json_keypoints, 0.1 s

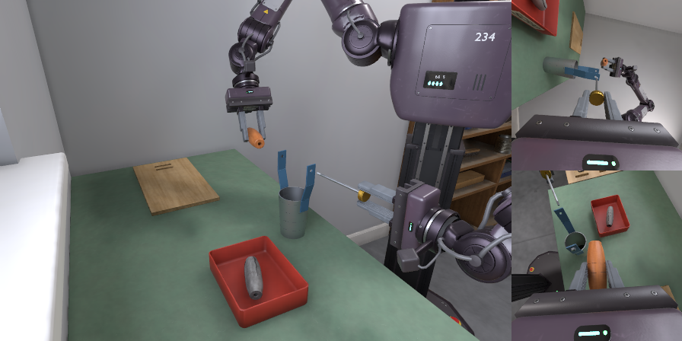R 320 -427 1009, 43 36 -82, 66 -75 1, 33. L 459 -132 975, -50 -86 -1, 7 -6 100, 26. Base. Camera 1036 -80 1268, -82 -40 -41, -43 90 -1
{"right": {"points": [268.0, -471.1, 1107.6, 302.5, -407.5, 1008.3, 337.1, -447.2, 1008.9]}, "left": {"points": [519.9, -28.2, 976.5, 461.1, -133.2, 998.4, 457.7, -130.6, 952.2]}, "base": [0.0, 0.0, 0.000]}

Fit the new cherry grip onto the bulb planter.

{"right": {"points": [284.6, -428.8, 1118.4, 321.2, -370.9, 1019.3, 336.5, -383.7, 1019.5]}, "left": {"points": [519.6, -28.3, 976.6, 460.0, -132.5, 985.6, 458.4, -131.4, 965.3]}, "base": [0.1, 0.1, 0.000]}
